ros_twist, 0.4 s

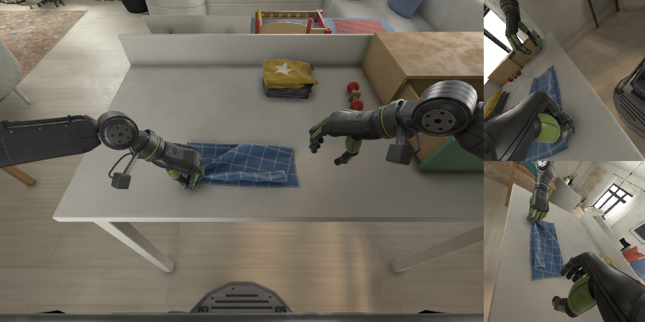R 417 -198 964, 5 5 -100, 61 79 7, 42, tips 15 18 125, 21 75 125, 4 76 125, -13 76 122, -27 78 109. L 395 133 865, 1 -1 -100, -7 100 -1, 0, tips 15 -39 125, 22 -49 125, 4 -49 126, -13 -47 122, -28 -49 110. Base. Head 0 54. Camera 95 -1 1378, 59 0 -81, 0 -100 0

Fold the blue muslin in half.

right_twist: {linear: {x: 0.000, y: 0.000, z: 0.000}, angular: {x: 0.00, y: 0.00, z: 0.00}}
right_gripper: {position: 0.042}
right_thumb: {thumb_x: 0.000, thumb_y: 0.000, thumb_z: 0.000}
right_index: {index_x: 0.000, index_y: 0.000, index_z: 0.000}
right_middle: {middle_x: 0.000, middle_y: 0.000, middle_z: 0.000}
right_ring: {ring_x: 0.000, ring_y: 0.000, ring_z: 0.000}
right_little: {little_x: 0.000, little_y: 0.000, little_z: 0.000}
left_twist: {linear: {x: 0.000, y: -0.001, z: 0.008}, angular: {x: 0.00, y: 0.00, z: 0.00}}
left_gripper: {position: 0.001}
left_thumb: {thumb_x: 0.000, thumb_y: 0.000, thumb_z: 0.000}
left_index: {index_x: 0.000, index_y: 0.000, index_z: 0.000}
left_middle: {middle_x: 0.000, middle_y: 0.000, middle_z: 0.000}
left_ring: {ring_x: 0.000, ring_y: 0.000, ring_z: 0.000}
left_little: {little_x: 0.000, little_y: 0.000, little_z: 0.000}
cmd_vel: {linear: {x: 0.000, y: 0.000}, angular: {z: 0.000}}
head: {pan: 0.00, tilt: 0.00}
